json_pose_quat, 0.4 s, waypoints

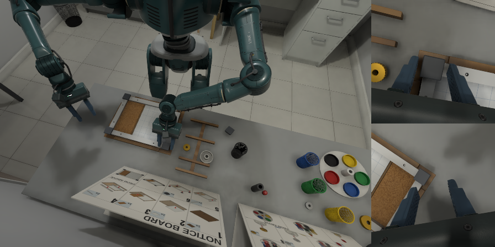R 417 -327 152, 34 24 -91, 57 -82 0, 46. L 476 -6 45, 43 -8 -90, -18 -98 0, 46. Base. Camera 732 98 775, -45 -3 -89, -9 100 1
{"right": {"position": [0.417, -0.327, 0.152], "rotation": [0.065, -0.932, -0.293, -0.205], "gripper": 0.046}, "left": {"position": [0.476, -0.006, 0.045], "rotation": [0.020, 0.970, -0.090, 0.225], "gripper": 0.046}, "base": [0.000, 0.000, 0.000]}

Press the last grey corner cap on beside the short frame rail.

{"left": {"position": [0.464, 0.028, 0.080], "rotation": [0.019, 0.971, -0.092, 0.218], "gripper": 0.060}}
